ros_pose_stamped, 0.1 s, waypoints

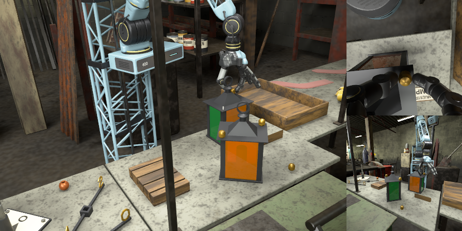R 589 76 977, 0 -1 -100, 45 89 -1, 23, tips 0 -23 175, 30 113 166, 0 24 177, -30 114 166. Base. Camera 1318 -1059 1486, -63 65 -42, 74 67 -6
pose: {position: {x: 0.5887, y: 0.0759, z: 0.9768}, orientation: {x: 0.232, y: 0.973, z: -0.003, w: 0.000}}
gripper: {position: 0.0234}
thumb: {thumb_x: 0.0000, thumb_y: -0.0227, thumb_z: 0.1748}
index: {index_x: 0.0303, index_y: 0.1131, index_z: 0.1655}
middle: {middle_x: 0.0000, middle_y: 0.0240, middle_z: 0.1773}
ring: {ring_x: -0.0303, ring_y: 0.1140, ring_z: 0.1657}
base: {forward: 0.0000, left: 0.0000, turn_left: 0.000}

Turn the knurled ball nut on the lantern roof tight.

pose: {position: {x: 0.5891, y: 0.0764, z: 0.9763}, orientation: {x: 0.116, y: 0.993, z: -0.001, w: -0.001}}
gripper: {position: 0.0242}
thumb: {thumb_x: 0.0000, thumb_y: -0.0236, thumb_z: 0.1756}
index: {index_x: 0.0303, index_y: 0.1244, index_z: 0.1568}
middle: {middle_x: 0.0000, middle_y: 0.0235, middle_z: 0.1781}
ring: {ring_x: -0.0303, ring_y: 0.1249, ring_z: 0.1573}
base: {forward: 0.0007, left: 0.0000, turn_left: 0.000}
